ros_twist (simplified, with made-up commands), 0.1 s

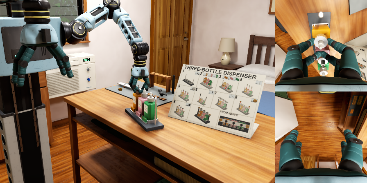R 555 -125 383, 0 0 -100, 0 100 0, 112, tips 19 -66 131, 19 66 131, -19 66 131, -19 -66 131. L 268 485 144, 0 0 -100, 37 93 0, 24, tips 19 19 130, 19 -20 131, -19 -5 125, -19 5 125. Base. Camera 1196 -376 548, -70 64 -31, 67 74 1

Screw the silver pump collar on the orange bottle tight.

right_twist: {linear: {x: 0.000, y: 0.000, z: 0.000}, angular: {x: 0.00, y: 0.00, z: 0.00}}
right_gripper: {position: 0.112}
right_thumb: {thumb_x: 0.000, thumb_y: 0.000, thumb_z: 0.000}
right_index: {index_x: 0.000, index_y: 0.000, index_z: 0.000}
right_middle: {middle_x: 0.000, middle_y: 0.000, middle_z: 0.000}
right_ring: {ring_x: 0.000, ring_y: 0.000, ring_z: 0.000}
left_twist: {linear: {x: -0.013, y: -0.018, z: -0.001}, angular: {x: 0.03, y: 0.01, z: -1.36}}
left_gripper: {position: 0.009}
left_thumb: {thumb_x: 0.000, thumb_y: 0.000, thumb_z: 0.000}
left_index: {index_x: 0.000, index_y: 0.000, index_z: 0.000}
left_middle: {middle_x: 0.000, middle_y: 0.000, middle_z: 0.000}
left_ring: {ring_x: 0.000, ring_y: 0.000, ring_z: 0.000}
cmd_vel: {linear: {x: 0.000, y: 0.000}, angular: {z: 0.00}}
